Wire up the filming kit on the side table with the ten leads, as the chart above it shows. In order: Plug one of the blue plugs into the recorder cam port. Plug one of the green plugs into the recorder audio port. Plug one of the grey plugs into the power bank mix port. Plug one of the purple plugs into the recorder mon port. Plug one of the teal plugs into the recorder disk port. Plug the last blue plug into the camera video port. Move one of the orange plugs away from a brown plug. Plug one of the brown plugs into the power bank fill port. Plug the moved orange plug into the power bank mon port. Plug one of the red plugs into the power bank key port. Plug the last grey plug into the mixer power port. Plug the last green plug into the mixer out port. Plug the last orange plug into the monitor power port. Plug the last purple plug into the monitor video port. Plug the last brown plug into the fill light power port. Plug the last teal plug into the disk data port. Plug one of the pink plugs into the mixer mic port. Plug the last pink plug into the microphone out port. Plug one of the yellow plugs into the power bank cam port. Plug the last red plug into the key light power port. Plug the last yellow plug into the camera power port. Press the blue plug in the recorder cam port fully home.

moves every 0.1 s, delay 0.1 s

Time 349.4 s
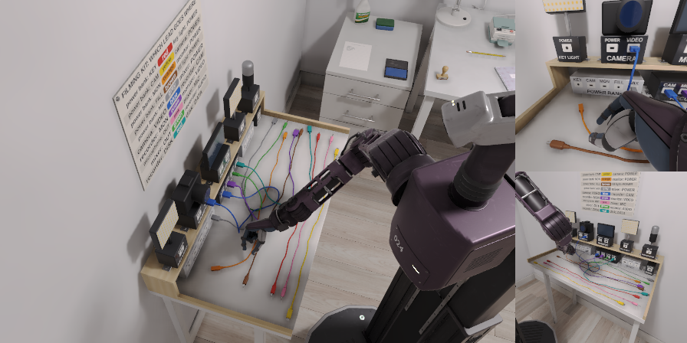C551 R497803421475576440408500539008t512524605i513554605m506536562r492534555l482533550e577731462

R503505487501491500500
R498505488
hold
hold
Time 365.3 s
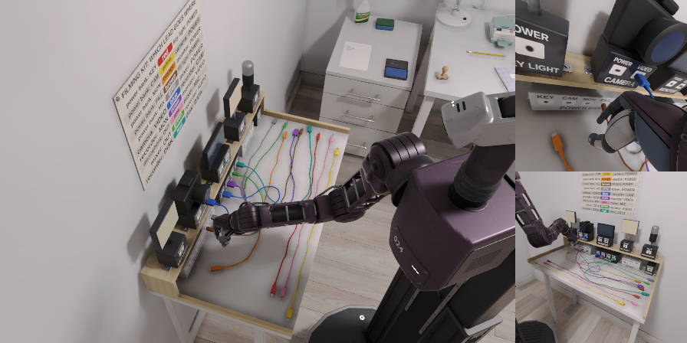C551 R474794423493598483433508573010t513523604i513555605m506537562r492534556l482533550e560750430

R502498491509469493500e492485533
R503499491510469494500e491485529
R503499491511469495500
R504499490512468496500
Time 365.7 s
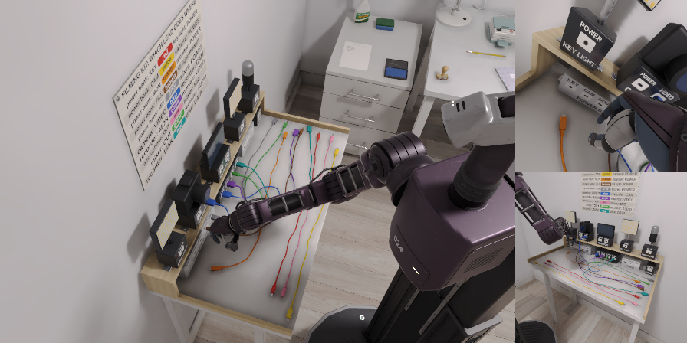C551 R475794421505600495410507543010t513523604i513555605m506537562r492534556l482533550e557746439

R504499490511469498500
R504500490511469499500
R504499491512469501500
R504499490512469502500
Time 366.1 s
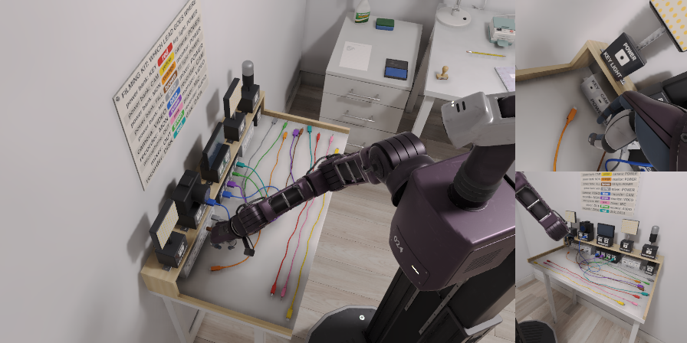C551 R477793417504598517400505496010t513523604i513555605m506537562r492534556l482533550e554740448

R505500490511469503500
R506500490511468504500
R506501491510469505500
R506501491510469506500
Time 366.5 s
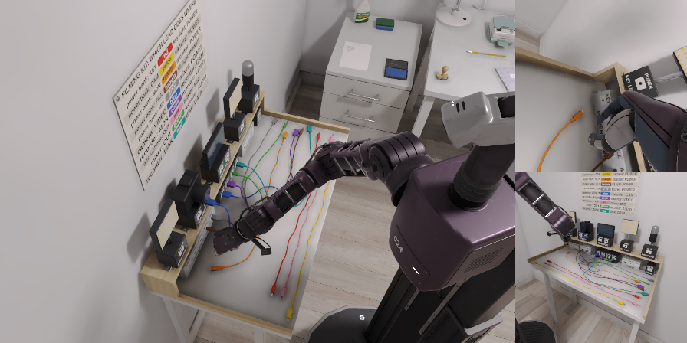C551 R479793414488594532411504454010t513523604i513555605m506537562r492534556l482533550e553734454

R506501491509469508500
R507501492508469509500
R507503493507468509500
R506505494506468510500
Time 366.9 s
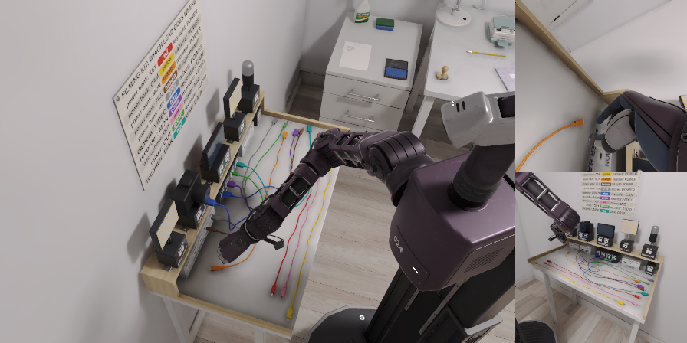C551 R480794411462587531440502420010t513523604i513555605m506537562r492534556l482533550e552728461

R503507497505469511500
R501509501503469511500
R499511504502469512500
R497511505501469512500
